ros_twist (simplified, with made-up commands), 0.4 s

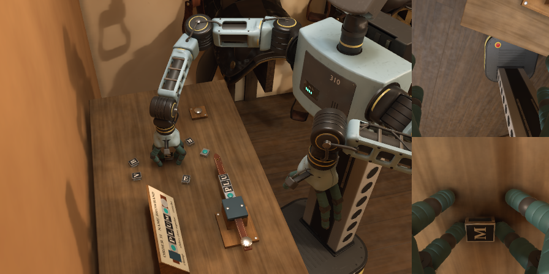R 514 -250 17, 0 0 -100, 89 -46 0, 44, tips 19 -30 131, 19 30 131, -19 21 133, -19 -22 133. L 400 261 269, 0 0 -100, 0 -100 0, 112, tips 19 66 131, 19 -66 131, -19 -66 131, -19 66 131. Base. Camera 924 654 1071, -38 -61 -70, -84 54 -1

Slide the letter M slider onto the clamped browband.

right_twist: {linear: {x: -0.005, y: 0.003, z: 0.023}, angular: {x: 0.00, y: 0.00, z: -0.22}}
right_gripper: {position: 0.044}
right_thumb: {thumb_x: 0.000, thumb_y: 0.000, thumb_z: 0.000}
right_index: {index_x: 0.000, index_y: 0.000, index_z: 0.000}
right_middle: {middle_x: 0.000, middle_y: -0.009, middle_z: -0.003}
right_ring: {ring_x: 0.000, ring_y: 0.010, ring_z: -0.002}
left_twist: {linear: {x: 0.000, y: 0.000, z: 0.000}, angular: {x: 0.00, y: 0.00, z: 0.00}}
left_gripper: {position: 0.112}
left_thumb: {thumb_x: 0.000, thumb_y: 0.000, thumb_z: 0.000}
left_index: {index_x: 0.000, index_y: 0.000, index_z: 0.000}
left_middle: {middle_x: 0.000, middle_y: 0.000, middle_z: 0.000}
left_ring: {ring_x: 0.000, ring_y: 0.000, ring_z: 0.000}
cmd_vel: {linear: {x: 0.000, y: 0.000}, angular: {z: 0.000}}
